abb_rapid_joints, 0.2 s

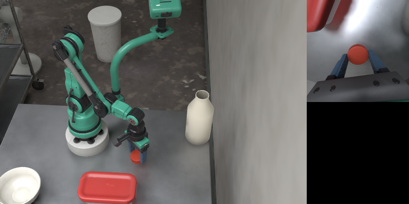R joints -19 -1 147 0 90 -71, 193 65 57, -1 -1 -100, -100 -1 1, 46. Camera 783 -375 1050, -53 45 -72, 66 75 -1
MoveAbsJ [-18.9,-0.7,147.3,-0.2,90.5,-71.5], vmax, fine, tool0;
g_MoveTo 45.5;

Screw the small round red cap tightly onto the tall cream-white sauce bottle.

MoveAbsJ [-20.8,-13.4,127.4,-0.3,90.4,-81.1], vmax, fine, tool0;
g_MoveTo 35.5;
